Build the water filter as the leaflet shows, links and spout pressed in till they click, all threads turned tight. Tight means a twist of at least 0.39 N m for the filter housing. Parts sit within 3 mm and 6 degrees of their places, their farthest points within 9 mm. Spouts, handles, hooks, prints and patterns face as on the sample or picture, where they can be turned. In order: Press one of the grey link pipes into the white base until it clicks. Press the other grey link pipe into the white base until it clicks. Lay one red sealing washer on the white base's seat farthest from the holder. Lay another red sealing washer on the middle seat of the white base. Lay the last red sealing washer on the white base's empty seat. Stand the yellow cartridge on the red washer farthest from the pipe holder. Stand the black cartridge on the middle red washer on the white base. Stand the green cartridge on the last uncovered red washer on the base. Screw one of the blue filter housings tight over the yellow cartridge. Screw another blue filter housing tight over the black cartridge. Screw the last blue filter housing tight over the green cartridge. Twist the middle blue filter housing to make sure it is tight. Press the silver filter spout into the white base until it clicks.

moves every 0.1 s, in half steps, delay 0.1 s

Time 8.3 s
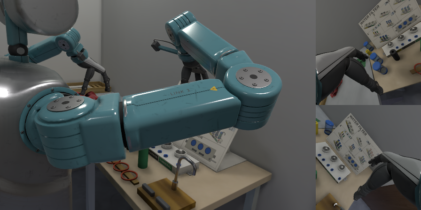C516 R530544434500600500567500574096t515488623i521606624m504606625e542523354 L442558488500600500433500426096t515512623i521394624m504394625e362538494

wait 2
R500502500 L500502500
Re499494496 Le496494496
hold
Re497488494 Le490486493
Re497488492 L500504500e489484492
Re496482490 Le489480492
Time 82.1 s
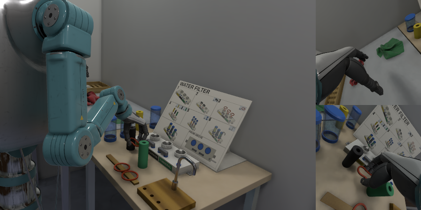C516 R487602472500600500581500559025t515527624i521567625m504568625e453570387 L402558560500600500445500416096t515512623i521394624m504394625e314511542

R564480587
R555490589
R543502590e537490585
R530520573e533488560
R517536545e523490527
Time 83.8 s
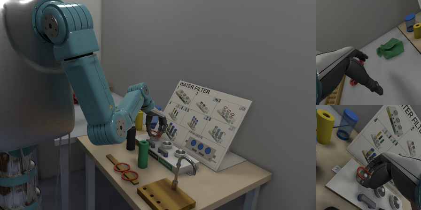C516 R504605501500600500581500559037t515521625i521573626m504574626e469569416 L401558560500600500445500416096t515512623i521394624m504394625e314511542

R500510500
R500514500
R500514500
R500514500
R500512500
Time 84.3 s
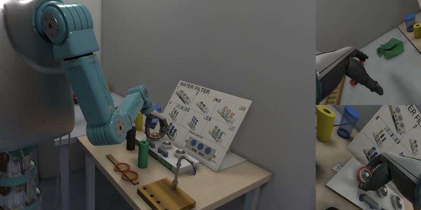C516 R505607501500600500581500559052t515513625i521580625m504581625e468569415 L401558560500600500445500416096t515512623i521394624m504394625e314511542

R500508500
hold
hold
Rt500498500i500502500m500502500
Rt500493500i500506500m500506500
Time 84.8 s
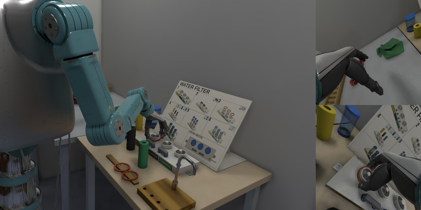C516 R505609501500600500581500559052t515513625i521580625m504581625e468569415 L401558560500600500445500416096t515512623i521394624m504394625e314511542

R500500500t500492499m500505500
Rt500493499
Rt500498500i500501500
Rt500501500
hold
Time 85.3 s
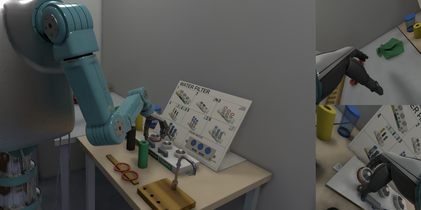C516 R505609501500600500581500559065t515506624i521586625m504586625e468569415 L401558560500600500445500416096t515512623i521394624m504394625e314511542

hold
R500474500t500496500i500505500m500505500
R499444498
R495418496500496500500
R484408489500492500500i500501500
R468412474500488500500
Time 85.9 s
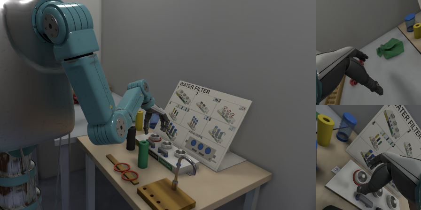C516 R504599500500600500580500560072t515503624i521591625m504590625e469569416 L401558560500600500445500416096t515512623i521394624m504394625e314511542

R453430458498486501500
R441460439498486501500e495506451
R434490427498486501500e486508425
R435516418498488501500e475504404
R443532415500488500500e469496390
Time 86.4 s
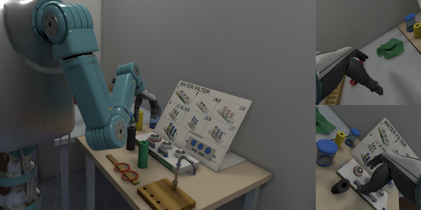C516 R491584488500600500573500569073t515503624i521591625m504591625e469569406 L401558560500600500445500416096t515512623i521394624m504394625e314511542

R450542415500486500500
R456550413500486503500
R465554414500486503500
R470558415500486500500
R476564415500488500500
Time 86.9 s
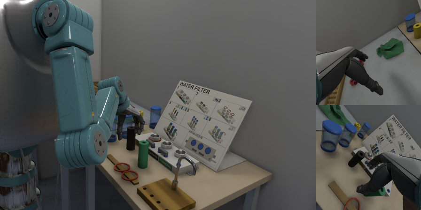C516 R478595465500600501563500577073t515503624i521591625m504591625e462564374 L401558560500600500445500416096t515512623i521394624m504394625e314511542

R482566421498488501500
R490560440
R495550464500496500500
R499530483
hold
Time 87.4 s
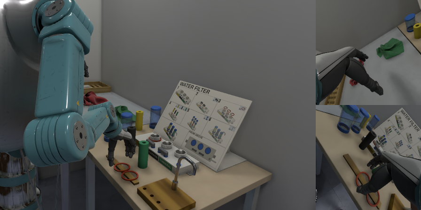C516 R474611447500600500557500582073t515503624i521591625m504591625e457550355 L401558559500600500445500416096t515512623i521394624m504394625e314511542

hold
hold
hold
R504508499e511498502
R508516497499498498500e511498502
R508520497
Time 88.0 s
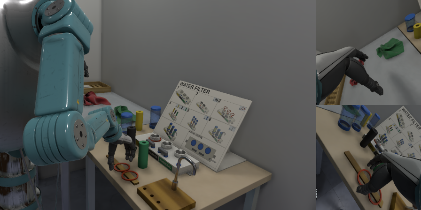C516 R475613446500600500556500583073t515503624i521591625m504591625e458550354 L401558560500600500445500416096t515512623i521394624m504394625e314511542

R505520496500500500500
R502512499
hold
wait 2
Rt500507500i500494500m500494500
Rt500513500i500489500m500489500
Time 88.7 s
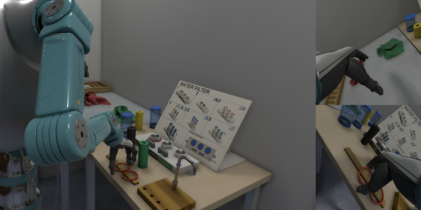C516 R476616446500600500556500583073t515503624i521591625m504591625e458550355 L401558560500600500445500416096t515512623i521394624m504394625e314511542

Rt500513500i500488500m500488500
Rt500512500i500488500m500488500
Rt500502500i500498500m500499500
Rt500507499i500496499m500498499
Rt501512498i500492499m500497499
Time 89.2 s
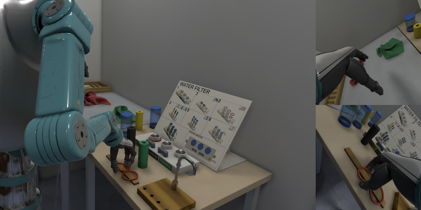C516 R476616446500600500556500583043t515518624i521576625m504576625e458550355 L401558560500600500445500416096t515512623i521394624m504394625e314511542

Rt501513498
Rt501510499i500493499m500495500
Rt500507499i500495499m500495500
Rt500502500i500497500
Rt499498501i500500501
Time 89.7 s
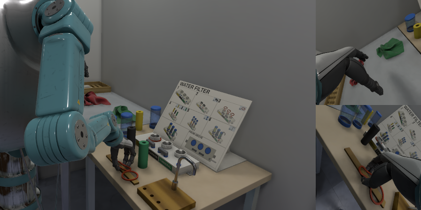C516 R476616446500600500556500583024t516531623i521567624m504571624e458550355 L401558560500600500445500416096t515512623i521394624m504394625e314511542

Rt499497501i500501501m500499501
hold
Rm500499500
hold
R501490504t500499501m500499500
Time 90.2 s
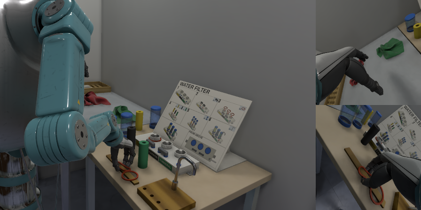C516 R476616446500600500556500583025t515528624i521568625m504569625e458550355 L401558560500600500445500416096t515512623i521394624m504394625e314511542

R500474513
R503462533500502500500
R506458564500504500500
R515460582500506500500m500499500
R525464589500508500500
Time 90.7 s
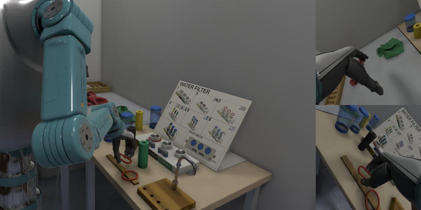C516 R477609453500600500557500582026t515527625i521568625m504568625e460555360 L401558559500600500445500416096t515512623i521394624m504394625e314511542

R537466585500508500500i500499500
R549468581500508500500
R562472571500508500500
R573474563500508500500
R583480550500508500500
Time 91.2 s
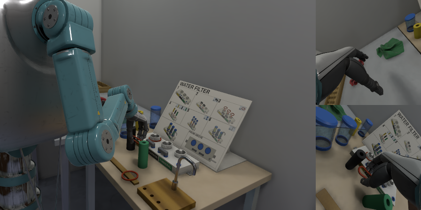C516 R488601475500600500563500578026t515527625i521567625m504567625e467566385 L401558560500600500445500416096t515512623i521394624m504394625e314511542

R591486537500508500500e552490546
R594496521502506499500
R593510510502506499500
R572524503500506500500
R542534499
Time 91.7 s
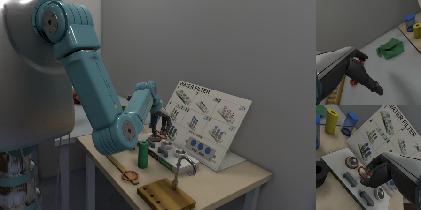C516 R511599484500600500568500573025t515527625i521567625m504567625e479564396 L402558560500600500445500416096t515512623i521394624m504394625e314511542

R519530498502502499500
R506516498
hold
hold
hold
